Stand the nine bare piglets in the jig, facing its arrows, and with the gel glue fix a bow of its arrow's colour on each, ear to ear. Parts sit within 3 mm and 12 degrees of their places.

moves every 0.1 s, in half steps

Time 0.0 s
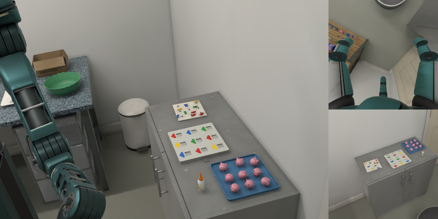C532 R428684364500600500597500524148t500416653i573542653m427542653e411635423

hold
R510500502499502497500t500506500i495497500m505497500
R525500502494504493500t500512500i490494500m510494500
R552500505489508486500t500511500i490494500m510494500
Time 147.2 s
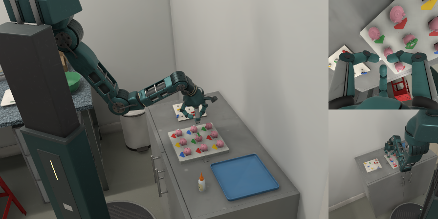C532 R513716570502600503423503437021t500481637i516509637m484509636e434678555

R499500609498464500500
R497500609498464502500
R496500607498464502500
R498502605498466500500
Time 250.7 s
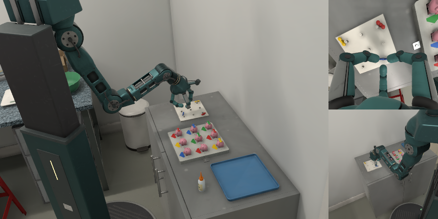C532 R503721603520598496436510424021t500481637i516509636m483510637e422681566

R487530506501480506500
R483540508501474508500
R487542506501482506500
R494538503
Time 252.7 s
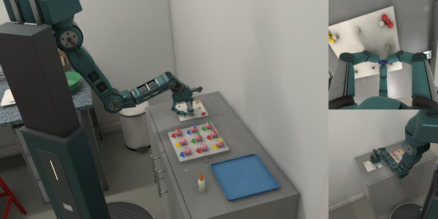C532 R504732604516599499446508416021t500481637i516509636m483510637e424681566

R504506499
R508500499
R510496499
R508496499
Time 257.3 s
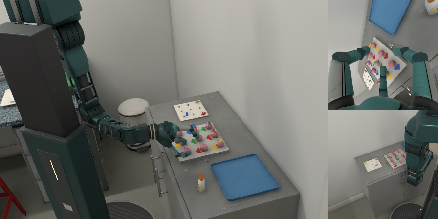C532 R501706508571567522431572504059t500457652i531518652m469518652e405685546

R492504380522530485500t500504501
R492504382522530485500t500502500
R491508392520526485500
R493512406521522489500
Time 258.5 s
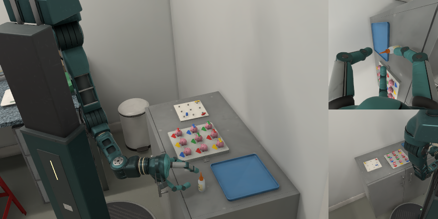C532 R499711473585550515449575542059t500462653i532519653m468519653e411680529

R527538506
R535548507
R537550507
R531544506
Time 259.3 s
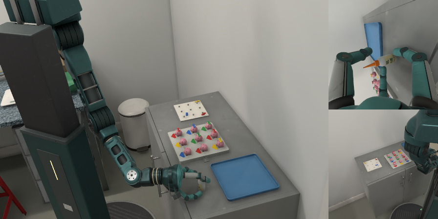C532 R509725475586550515449575542057t500462653i530517652m468519653e420675521

Ri503502500
Rt500503500i499499501m503499500
Rt500505500i497498501m504497500
Rt500505500
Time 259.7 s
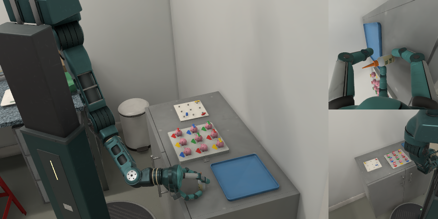C532 R509725475585550514449575542050t500465653i527516653m471517653e420675521

Rt500505500i496498500m504497500
Rt500505500i495497500m504497500
Rt500505500m504497500
Rt500505500i496497500m504497500
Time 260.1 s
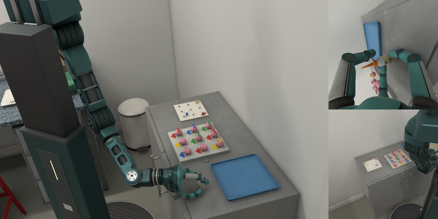C532 R509726475585550515449575542038t500471653i522513653m475514653e420675521

Rt500505500i495497500m504497500
Rt500505500i495497500m504497500
Rt500505500i495497500m505497500
Rt500505500i500500499m500500499
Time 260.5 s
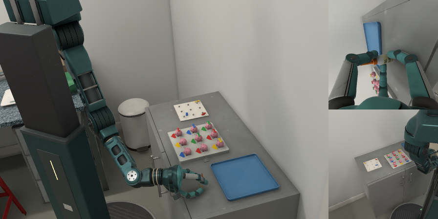C532 R509725475585550515449575542028t500477653i518510653m479512653e420675521

Rt500503500m499500500
Rt500503499i494497498m506497498
hold
Rm507496498
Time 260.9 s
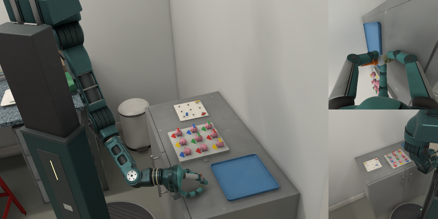C532 R509725475585550515449575542026t500479653i516509652m479512653e420675521

Rm506497498
Rt500502499
hold
hold
R500488500
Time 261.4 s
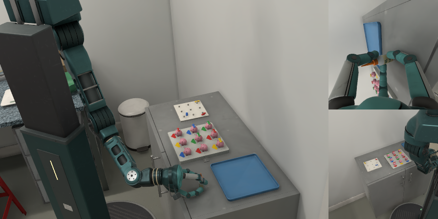C532 R509725475585550515449575542026t500479652i516509653m479512653e420675521

R500474500498500500500
R500458502482498502500
R501448506462496503500
R499442520438492506500
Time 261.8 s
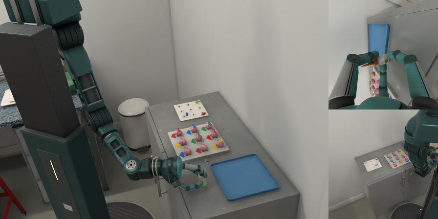C532 R509716476584554507446580526026t500479652i516509653m479512653e416679527

R497446539421488511500
R496458559415484514500i496499498
R496470573415482515500i496499498
R495484581416480519500i496499498
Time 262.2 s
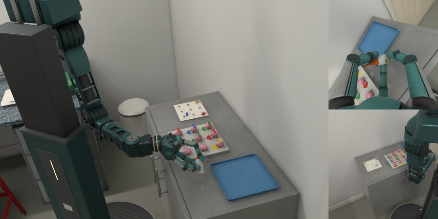C532 R508709488578559480437572469025t500479652i515509652m479512653e409684542

R493492586416476521500i496499498
R494496588418474521500i497500499
R492500588418472521500i497500499
R492502588420468519500i497500499m505496498
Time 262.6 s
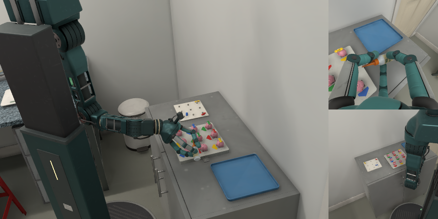C532 R506708506575553459440528425025t500479652i515509652m479512653e400686554

R492502588422466519500i497500499m505496498
R491502586422464517500i497500499m505496498
R491504586422460517500i497500499m505496498
R491506584423458514500i497500499m505496498
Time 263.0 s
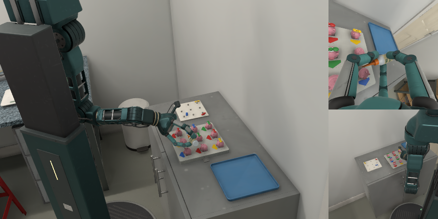C532 R504708525581536454463472412025t500479652i515509652m479512653e390685558

R491506582425458512500i497500499m505496498
R492510574431460511500i497501499m505496498
R492514562443466510500i497501499m505496498
R495516539459476508500i497501499m505496498
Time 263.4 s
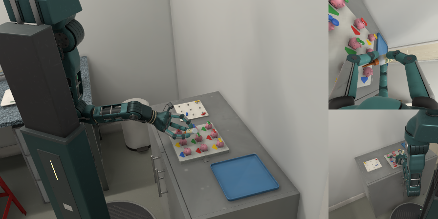C532 R503710540590523464489431428025t500479652i515509652m479512653e384685557

R499514520475484505500i497501499m505496498
R499510508488492504500i497501499m505495498
Ri497501499m505495498
Ri497501499m505495498
Ri497501499m504495498
Ri497501500m504495498
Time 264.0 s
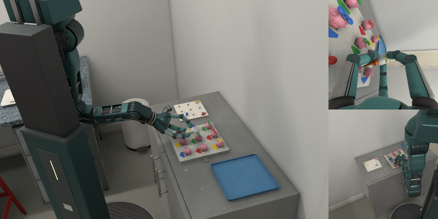C532 R503712541592522467494425434025t500479652i515509652m479512653e383684557

R501502496i497501500m504495498
R503504492i497501499m504495498
R503506490i497501499m504495498
R503506490i497501499m504495498
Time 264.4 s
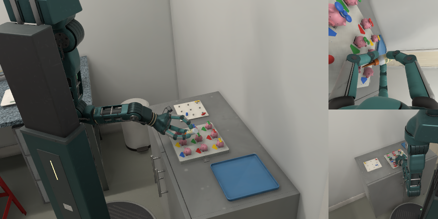C532 R503712540592522467493425434025t500479652i515509652m479512653e384685557

R503508492i497501499m504495498
R505508491i497501499m504495498
R503506495i497501499m504495498
Ri497501499m504495498
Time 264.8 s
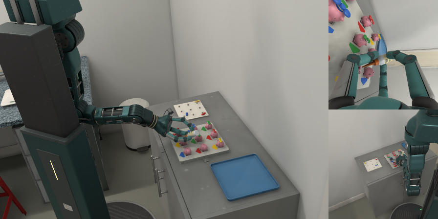C532 R504714538592521467493425434025t500479652i515509652m479512653e385685557

Ri497501499m504495498
Ri497501499m504495498
Ri497501499m504495498
R498498500i497501500m504495498
R498496502i497501500m504495498
R496496503i497501499m504495498
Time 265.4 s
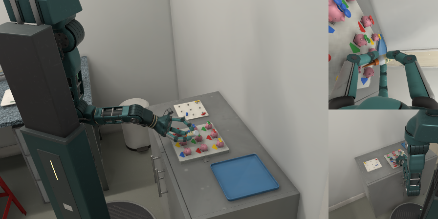C532 R504714538592522467493425434025t500479652i515509652m479512653e385685557

Ri497501499m504495498
R500502498i497501499m504495498
R503506494i497501499m504495498
R505504493i497501499m504495498
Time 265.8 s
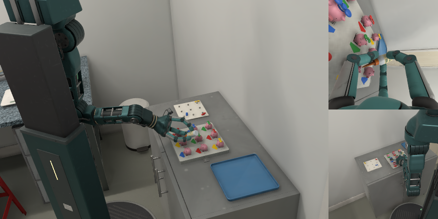C532 R504714538592522467493425434025t500479652i515509652m479512653e385685558

Ri497501499m504495498
R500500500i497501499m504495498
Ri497501499m504495498
Ri497501499m504495498
Ri497501499m504495498
R500496500i497501499m504495498
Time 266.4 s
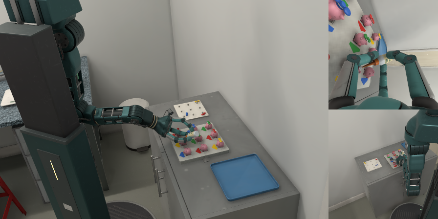C532 R504714538592522467493425434025t500479652i515509652m479512653e385685558

R502486500i497501499m504495498
R513482494i497501499m504495498
R534484483i497501500m504495498
R553490473i497501500m504495498
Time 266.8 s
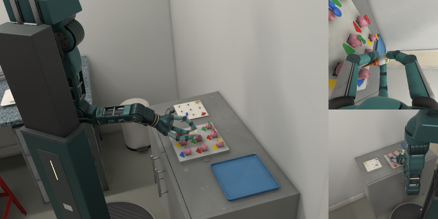C532 R507711536592521467493425434025t500479652i515509652m479512653e388685557

R564494467i497501499m505495498
R566498467500502502500i497501499m505495498
R562500467i497501499m504495498
R545502476i497501499m504495498
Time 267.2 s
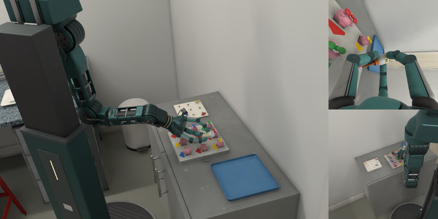C532 R521711529591522466493425434025t500479652i515509652m479512653e403685554

R526508486i497501499m504495498
R509510495i497501499m504495498
R502506498i497501499m504495498
Ri497501499m504495498
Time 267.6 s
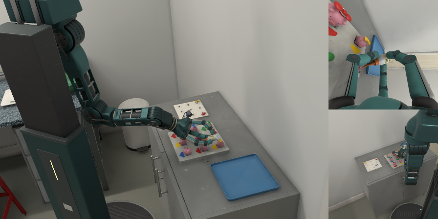C532 R524712527591522466493425434025t500479652i515509652m479512653e407685553

Ri497501499m504495498
Ri497501499m504495498
R500502500i497501499m504495498
R501504496i497501499m504495498
R503506492i497501499m504495498
R505508489i497501499m504495498
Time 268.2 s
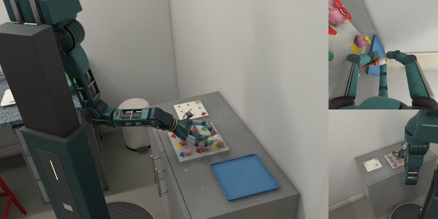C532 R525713526591522466493425434025t500479652i515509652m479512653e407685552

R505508491i497501500m504495498
Ri497501500m504495498
Ri497501499m504495498
Ri497501499m504495498
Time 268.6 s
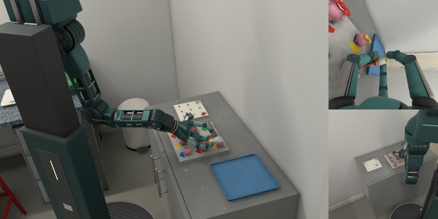C532 R525714525591522466493425434025t500479652i515509652m479512653e408685552

Ri497501499m504495498
R498494500i497501499m504495498
R496484501i497501499m504495498
R480480499i497501499m504495498
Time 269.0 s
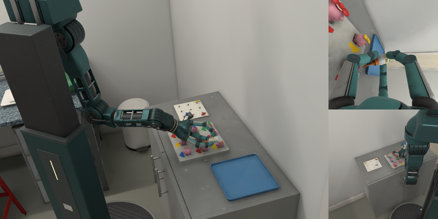C532 R525713525591522466493425434025t500479652i515509652m479512653e408685552

R453486494i497501499m504495498
R432492493500500498500i497501499m504495498
R423496494i497501499m504495498
R435502495500498498500i497501499m504495498
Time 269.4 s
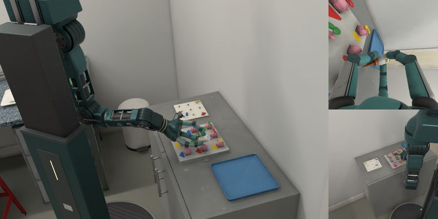C532 R512710524591522466493425434025t500479652i515509652m479512653e397686556

R461510495i497501499m504495498
R486512498i497501499m504495498
Ri497501499m504495498
R500502500i497501499m504495498
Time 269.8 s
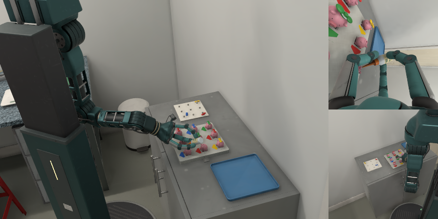C532 R507712524592521467493425434025t500479652i515509652m479512653e392685558

Ri497501499m504495498
Ri497501500m504495498
R499500496i497501500m504495498
R501504492i497501499m504495498
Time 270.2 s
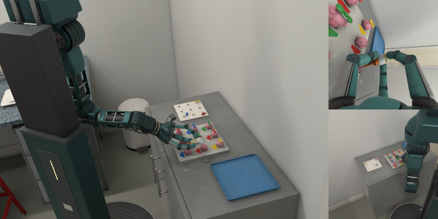C532 R507712523592521467493425434025t500479652i515509652m479512653e392685558

R503506490i497501499m504495498
R505508489i497501499m504495498
R503508492i497501499m504495498
R501504496i497501499m504495498
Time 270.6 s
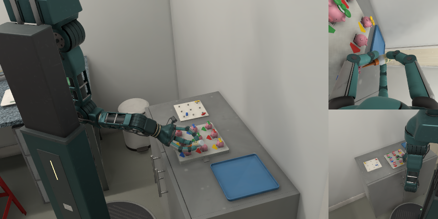C532 R508714521592521467493425434025t500479652i515509652m479512653e394686557

Ri497501499m504495498
Ri497501499m504495498
Ri497501499m504495498
R500500502i497501499m504495498
R499498504i497501499m504495498
R497496505i497501499m504495498
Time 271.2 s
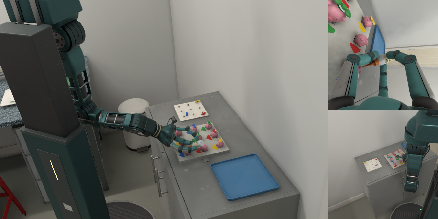C532 R508714521592521467493425434025t500479652i515509652m479512653e394686557

R497496505i497501499m504495498
Ri497501499m504495498
R504504497i497501499m504495498
R505506495i497501500m504495498
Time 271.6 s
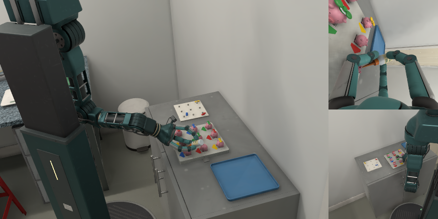C532 R507714522592521467493425434025t500479652i515509652m479512653e393686557

R503504495i497501500m504495498
Ri497501499m504495498
Ri497501499m504495498
Ri497501499m504495498
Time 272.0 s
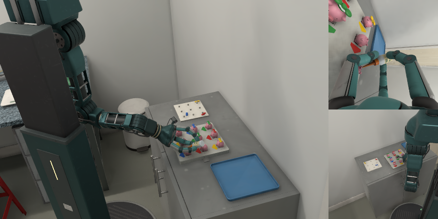C532 R508714521592521467493425434025t500479652i515509652m479512653e394686557

R498498500i497501499m504495498
R498496500i497501499m504495498
R496496503i497501499m504495498
R496496503i497501499m504495498
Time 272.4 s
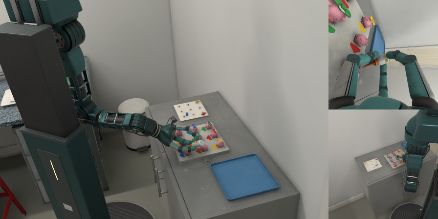C532 R507714522592521467493425434025t500479652i515509652m479512653e393686557

R498500500i497501499m504495498
R503504495i497501499m504495498
R505506493i497501499m504495498
Ri497501499m504495498
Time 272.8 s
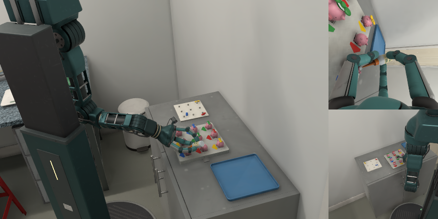C532 R508714521592521467493425434025t500479652i515509652m479512653e394686557

Ri497501499m504495498
Ri497501499m504495498
Ri497501499m504495498
R500494500i497501500m504495498
R500486500i497501500m504495498
R502474502i497501499m504495498
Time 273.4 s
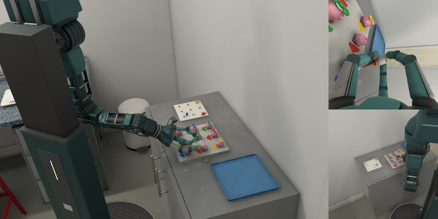C532 R508713521592521467493425434025t500479652i515509652m479512653e394686557

R509460505499502496500i497501499m504495498
R530462512497500494500i497501499m504495498
R558476524497498496500i497501499m504495498
R571498533i497501499m504495498
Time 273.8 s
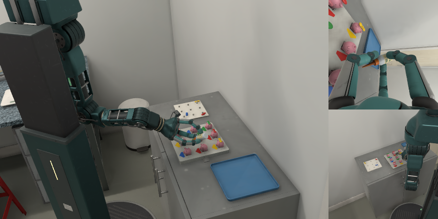C532 R514706523592519467491425435025t500479652i515509652m479512653e398686555

R565518532500498502500i497501499m504495498
R543526522503500504500i497501499m504495498
R519524509503500506500i497501499m504495498
R505516503i497501499m504495498
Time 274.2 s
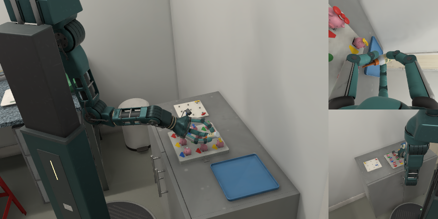C532 R524711528592521467493425434025t500479652i515509652m479512653e406685553

R500508500500500502500i497501499m504495498
R500500500i497501499m504495498
Ri497501499m504495498
Ri497501499m504495498
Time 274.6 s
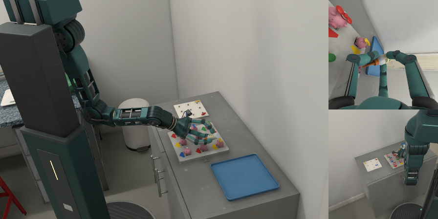C532 R524712528592522467494425434025t500479652i515509652m479512653e406685553

R500502498i497501499m504495498
R501504492i497501500m504495498
R502506488i497501500m504495498
R502508488i497501499m504495498
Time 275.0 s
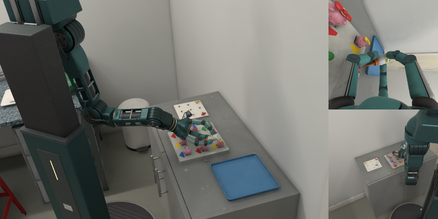C532 R524712527592522467494425434025t500479652i515509652m479512653e407685553

R505508489i497501499m504495498
R505508491i497501499m504495498
R505508493i497501499m504495498
Ri497501499m504495498
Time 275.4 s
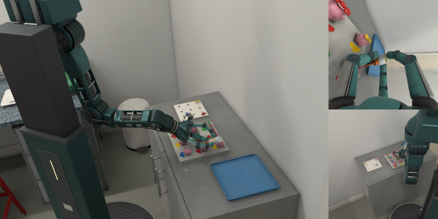C532 R525714525592522467494425434025t500479652i515509652m479512653e408685552

Ri497501499m504495498
Ri497501499m504495498
Ri497501499m504495498
R498494500i497501499m504495498
R500480500i497501499m504495498
R497474490514508496500i497501499m504495498
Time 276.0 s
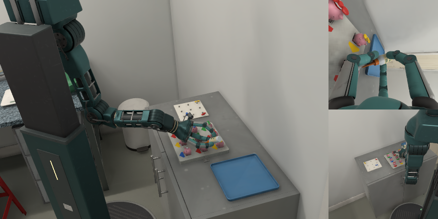C532 R525713525592522467494425434025t500479652i515509652m479512653e408685552

R492474473535522491500i497501499m504495498
R484480454557532488500i497501499m504495498
R480486438573538486500i497501499m504495498
R476492431579542485500i497501499m504495498
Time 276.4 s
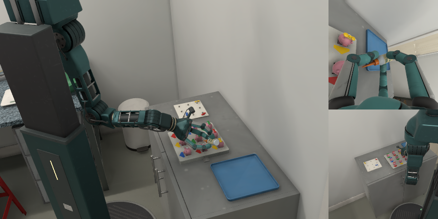C532 R522709516586530458473456414025t500479652i515509652m479512653e407685551

R478494428581542485500i497501500m504495498
R476496429581540485500i497501500m504495498
R476498429583538485500i497501499m504495498
R476498429582536483500i497501499m504495498
